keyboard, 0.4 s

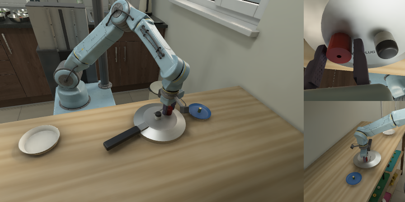R 104 455 504, -1 100 0, -71 -1 -70, 41. Camera 509, 6 63 78, 99 -10 0

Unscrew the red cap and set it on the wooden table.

> a1 w6 e18 x39
